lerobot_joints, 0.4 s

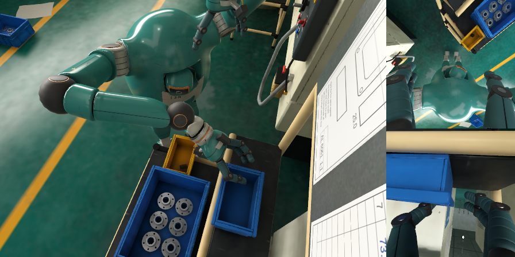R joints 127 65 -98 104 -99 33 124, 612 -46 323, 66 49 -57, -67 73 -15, 52, tips 0 -35 146, 12 34 146, -12 34 147. L joints 158 50 -83 80 -36 112 -15, 302 40 514, 0 0 -100, 0 -100 0, 126, tips 0 75 145, 12 -74 147, -12 -74 147. Torso joints 460. Camera 785 -300 956, -47 25 -84, 47 88 0
{"right_j1.pos": 127.3, "right_j2.pos": 65.2, "right_j3.pos": -97.9, "right_j4.pos": 103.5, "right_j5.pos": -99.4, "right_j6.pos": 33.5, "right_j7.pos": 123.5, "right_grip.pos": 41, "right_thumb_x.pos": 0.0, "right_thumb_y.pos": -35.0, "right_thumb_z.pos": 145.5, "right_index_x.pos": 11.5, "right_index_y.pos": 34.0, "right_index_z.pos": 146.2, "right_middle_x.pos": -11.5, "right_middle_y.pos": 33.8, "right_middle_z.pos": 146.5, "left_j1.pos": 158.1, "left_j2.pos": 49.5, "left_j3.pos": -83.1, "left_j4.pos": 79.6, "left_j5.pos": -36.2, "left_j6.pos": 112.1, "left_j7.pos": -15.1, "left_grip.pos": 100, "left_thumb_x.pos": 0.0, "left_thumb_y.pos": 75.2, "left_thumb_z.pos": 145.4, "left_index_x.pos": 11.5, "left_index_y.pos": -74.1, "left_index_z.pos": 146.5, "left_middle_x.pos": -11.5, "left_middle_y.pos": -74.1, "left_middle_z.pos": 146.5, "t1.pos": 459.6}

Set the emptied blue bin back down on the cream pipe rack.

{"right_j1.pos": 130.4, "right_j2.pos": 71.0, "right_j3.pos": -95.4, "right_j4.pos": 106.5, "right_j5.pos": -92.0, "right_j6.pos": 37.6, "right_j7.pos": 117.6, "right_grip.pos": 44, "right_thumb_x.pos": 0.0, "right_thumb_y.pos": -36.6, "right_thumb_z.pos": 145.5, "right_index_x.pos": 11.5, "right_index_y.pos": 36.1, "right_index_z.pos": 146.1, "right_middle_x.pos": -11.5, "right_middle_y.pos": 35.8, "right_middle_z.pos": 146.4, "left_j1.pos": 158.1, "left_j2.pos": 49.5, "left_j3.pos": -83.1, "left_j4.pos": 79.6, "left_j5.pos": -36.2, "left_j6.pos": 112.1, "left_j7.pos": -15.0, "left_grip.pos": 100, "left_thumb_x.pos": 0.0, "left_thumb_y.pos": 75.2, "left_thumb_z.pos": 145.4, "left_index_x.pos": 11.5, "left_index_y.pos": -74.1, "left_index_z.pos": 146.5, "left_middle_x.pos": -11.5, "left_middle_y.pos": -74.1, "left_middle_z.pos": 146.5, "t1.pos": 459.6}
